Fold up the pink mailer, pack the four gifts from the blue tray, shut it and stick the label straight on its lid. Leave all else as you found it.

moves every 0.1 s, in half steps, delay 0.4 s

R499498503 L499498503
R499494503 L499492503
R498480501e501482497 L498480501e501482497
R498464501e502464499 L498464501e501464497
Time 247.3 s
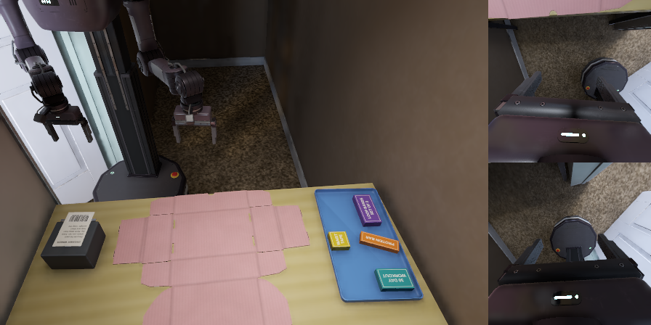C544 R354680460500600500400500503110e301639532 L463675453500600500400500503110e416639528

R499452503e502456499 L499452503e501456497
R497450503e501458497 L497448503e503458497
R499454503e501460497 L497452503e503460497
R498460501e503460497 L498458501e501460497
R498460501e501460497 L498460501e501460497
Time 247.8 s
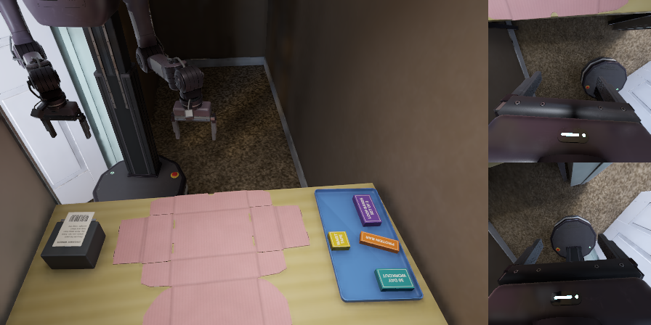C544 R354674460500600500400500503110e301635532 L463669453500600500400500503110e416635528

R499462503e502460499 L499462503e502460499
R499474503e501460502 L499472503e500460500
R497488503
R497498503
L497498503
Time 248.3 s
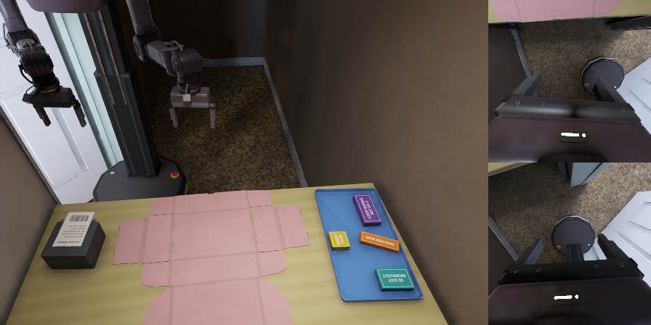C544 R354663459500600500400500503110e301623531 L463658453500600500400500503110e416623528

hold
hold
hold
B502504501
B504510501
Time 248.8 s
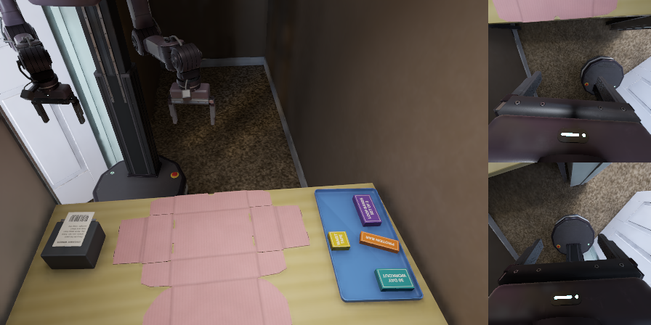C544 R354660460500600500400500503110e301618532 L463654453500600500400500503110e416618528

B507517502
B510523503
B513529505
B515535505
B516540506
B518545506
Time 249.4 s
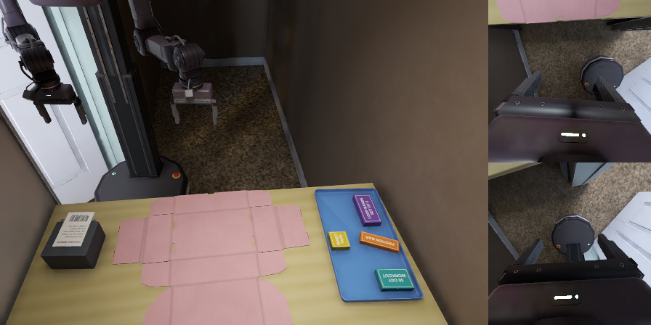C544 R358659458500600500400500503110e305618530 L466654452500600500400500503110e420618527

B520549507
B522552507
B523555508
B524557508
B524558508
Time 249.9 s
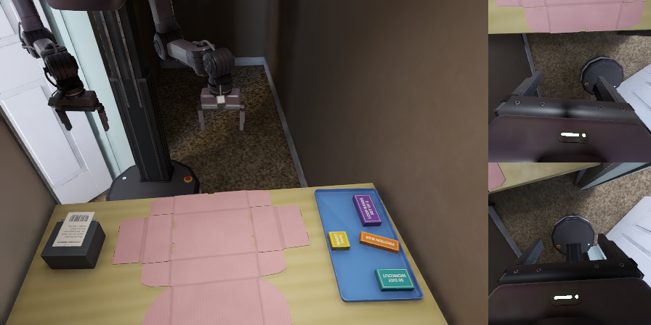C544 R380660449500600500400500501110e326618520 L489654445500600500400500501110e440618519

B524559509
B525560509
B525558508
B524557508
B523555508
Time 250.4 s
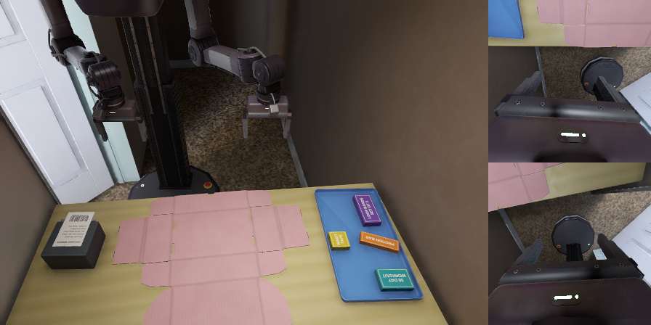C544 R415660436500600500400500498110e357618505 L523654436500600500400500498110e472618508

B521552507
B520547507
B518544507
B517539506
B514534504
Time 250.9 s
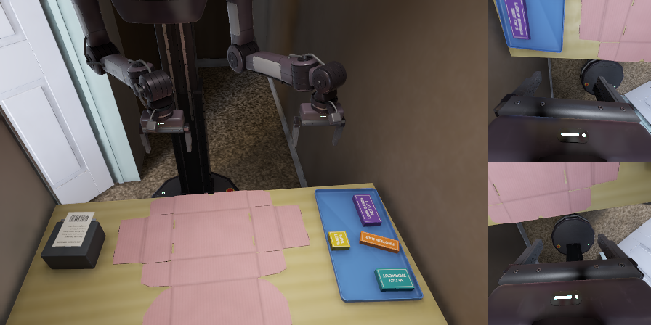C544 R451660424500600500400500494110e391618491 L559654427500600500400500494110e505618498

B512528504
B509523503
B507516502
B504509501
hold
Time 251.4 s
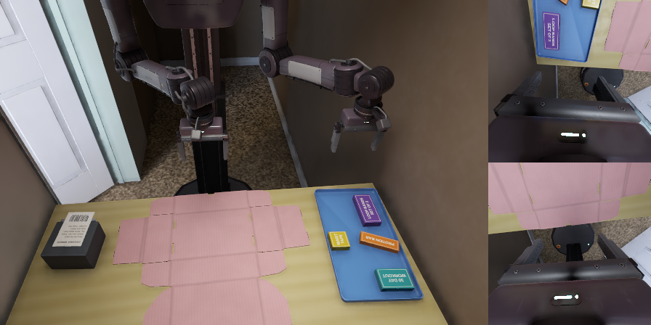C544 R477660416500600500400500492110e416618482 L586654422500600500400500492110e530618491

hold
hold
hold
hold
hold
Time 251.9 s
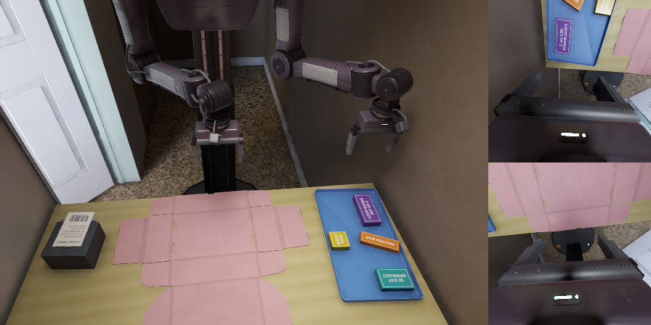C544 R486660413500600500400500491110e424618479 L594654420500600500400500491110e538618489

hold
hold
hold
hold
R489502493497500499460 L485504492497500499460
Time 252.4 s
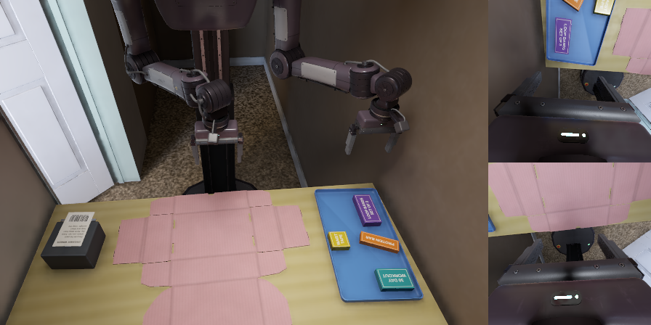C544 R485660413500600500400500491110e424618479 L594654420500600500400500491110e538618489

R479506481494500500460 L468510479494500500460
R464514465489500499460 L444518463489500499460
R448518449487500498500 L425524450485500499500
R440522444484500497460 L415526445482500497460
R439522440482500497460 L415526443482500497460
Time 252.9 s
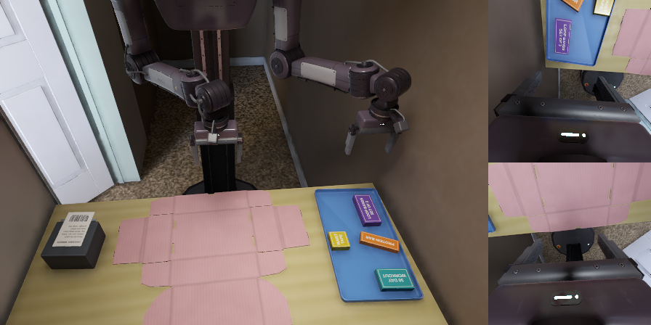C544 R484660413500600499400500491110e423618479 L593655419500600500400500491110e537618489

R441522441481500500460 L417528445483500499460
R443522441481500500460 L418528442483500499460
R441522439482500497460 L418528442482500497460
R439522440482500497465 L417528445482500497466
R441522441482500497500 L417528445483500499500
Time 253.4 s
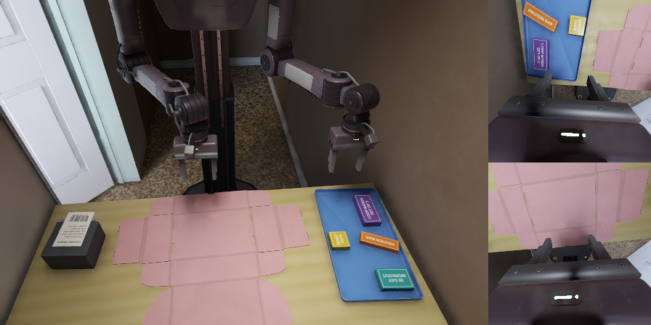C544 R472665401501599488400500491071e417619480 L575661407501599488400500491070e529619492

R441522441482500497500 L419526444483500499500
R442520443483500499500 L419526444483500499500
R447518448483500499500 L422526447483500499500
R460512460487500498500 L439518461487500498500
R476508478491500499500 L462510474491500499500
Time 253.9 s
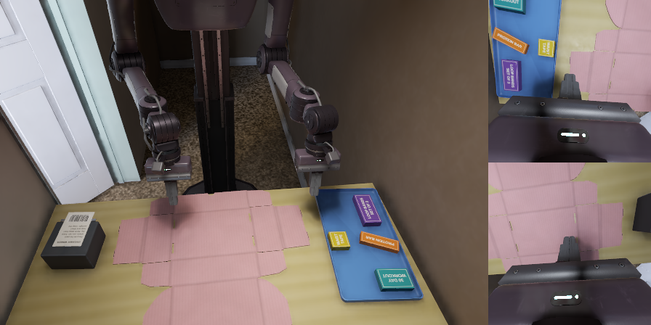C544 R454672382503595470400500491000e412618480 L550670390503596471400500491000e526618494

R491502490 L484504490
L496500499
hold
hold
hold
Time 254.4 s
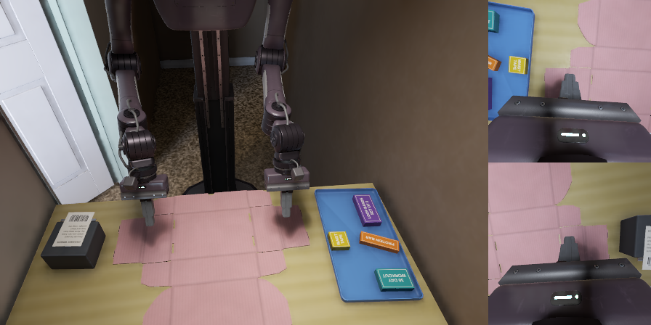C544 R442677369504591458400500491000e410618478 L532676377504591459400500491000e524618490

hold
L501498504
R499496504
L501498504
hold
hold
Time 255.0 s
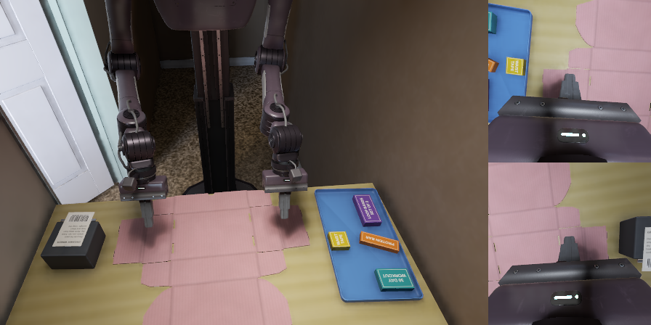C544 R441677369504591458400500491000e409618478 L531676377504591458400500491000e524618490

B501500500
B507498501
B518494503
B530490506
L498502492500500500500 B537487507
B538487506
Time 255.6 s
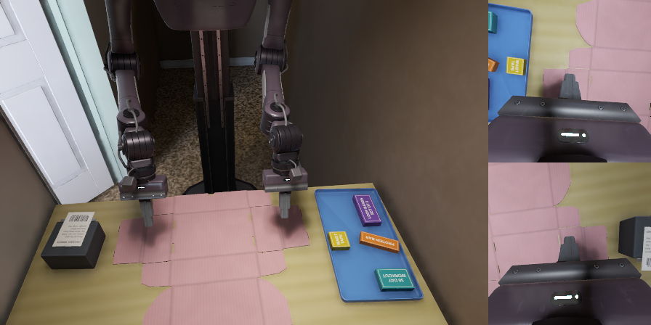C544 R441676369504591458400500491000e409618478 L531676377504591458400500491000e524618490

B533488505
R501496508 B524492504
B511496503
hold
hold
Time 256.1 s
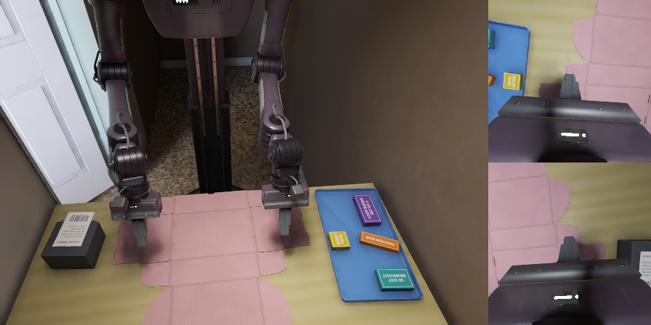C544 R441676355505591458401500489000e406618460 L530676364504591458401500489000e520618474

hold
hold
hold
hold
hold
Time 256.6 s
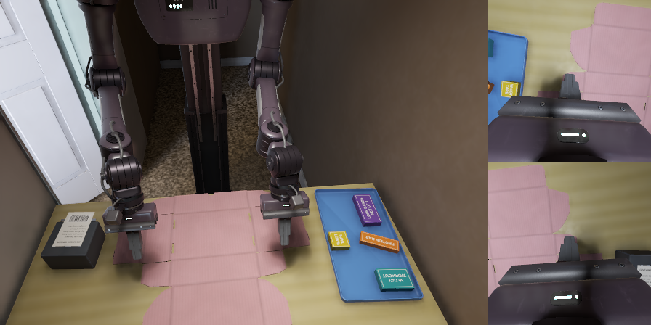C544 R440676346505591458401500488000e404618454 L529676356505591458401500488000e518618470

hold
hold
R496504506504498501500 L504504507504502501500
R489514506511498503500 L509514508513502500500
R480524509522496503500 L514524512521504502500
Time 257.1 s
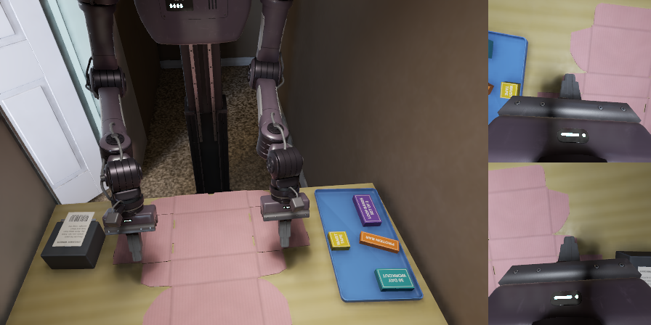C544 R440677345505591458401500488000e405618453 L529676355505591458401500488000e519618468

R473530513529494505500 L517530520528508503500
R471532520532492507500 L521534525532508502500
R471534520532492507500 L522536529532508502500
R471546520532492507500 L522546529532508502500
R473554519529492505500 L518556524530508503500
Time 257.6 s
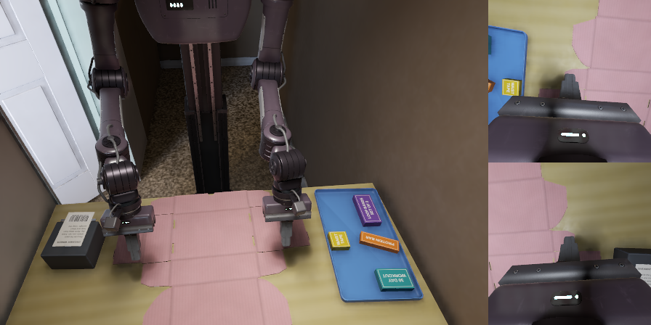C544 R437680347504594467401500486000e408618451 L531679358504594467401500490000e520618465

R483548512520496504500 L509550516520504502500
R493536504 L502536508
R497518503 L499518504
hold
R499498504
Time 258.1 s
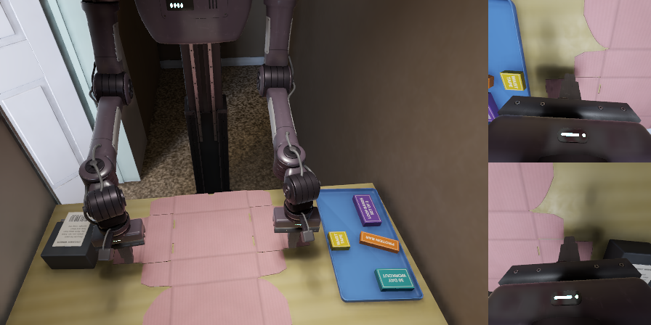C544 R429692352501600496402500479000e413616440 L537692364500600497400500498000e525616453

R501498502500500500500
hold
hold
L500498500
R501498502 L500498500
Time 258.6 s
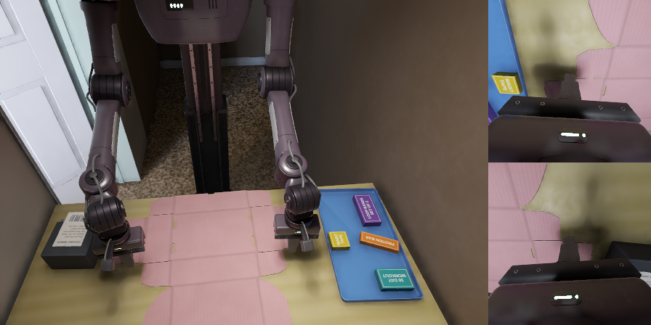C544 R428697352500600500402500478000e412615437 L537697365500600500400500498000e525616451

R501498502
hold
hold
R502514499 L500516500
R504532499 L502532499
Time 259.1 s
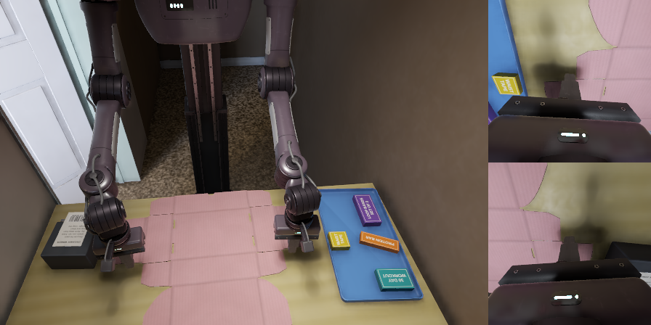C544 R429697352500600500402500478000e413615437 L537697365500600500400500498000e526615451

R506538498 L502536499
R506534498 L502534499
R504528501 L499530503
R505522503 L494522502
R508512506 L492510502
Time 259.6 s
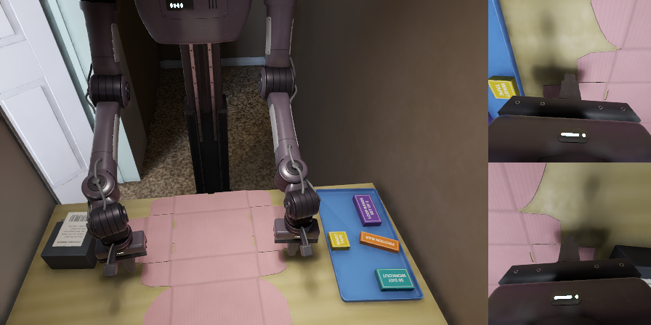C544 R429701352500600500402500478000e413614435 L537701364500600500400500498000e526615449

R510502505 L490502501
R514502506 L487502498
R516500503497498499500 L485500499498502501500
R513496502484498495500 L487496498484502501500
R509490503470500491500 L492490501469500502500
